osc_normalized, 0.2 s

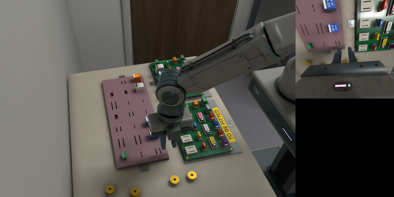R 547 102 48, -1 1 -100, -100 0 1, 21. Base. Camera 711 566 730, -15 -69 -71, -98 22 0

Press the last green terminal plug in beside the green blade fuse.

[0.303, -0.029, 0.001, 0.000, 0.000, 0.000, 0.62, 0.000, 0.000, 0.000]
